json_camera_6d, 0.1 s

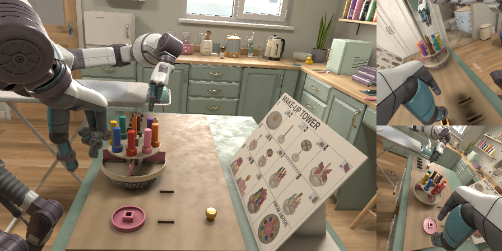R -199 56 552, -7 92 39, 44 -32 84, 19, tips 21 30 153, 22 86 155, 8 54 93. L -143 -83 1144, -26 90 34, -8 -37 93, 18, tips 21 -31 153, 23 -85 155, 9 -54 93. Camera 1343, 7 -92 -39
{"right": {"position": [-0.199, 0.056, 0.552], "rotation": [-0.893, -0.229, 0.387, 0.445, -0.322, 0.836], "gripper": 0.019, "thumb": [0.021, 0.030, 0.153], "index": [0.022, 0.086, 0.155], "middle": [0.008, 0.054, 0.093]}, "left": {"position": [-0.143, -0.083, 1.144], "rotation": [-0.962, -0.216, -0.168, -0.079, -0.370, 0.926], "gripper": 0.018, "thumb": [0.021, -0.031, 0.153], "index": [0.023, -0.085, 0.155], "middle": [0.009, -0.054, 0.093]}}

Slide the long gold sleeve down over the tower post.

{"right": {"position": [-0.199, 0.056, 0.552], "rotation": [-0.893, -0.230, 0.387, 0.445, -0.321, 0.836], "gripper": 0.019, "thumb": [0.021, 0.030, 0.153], "index": [0.022, 0.085, 0.155], "middle": [0.008, 0.054, 0.092]}, "left": {"position": [-0.132, -0.070, 1.176], "rotation": [-0.957, -0.217, -0.191, -0.098, -0.379, 0.920], "gripper": 0.018, "thumb": [0.022, -0.031, 0.153], "index": [0.023, -0.084, 0.155], "middle": [0.009, -0.054, 0.093]}}
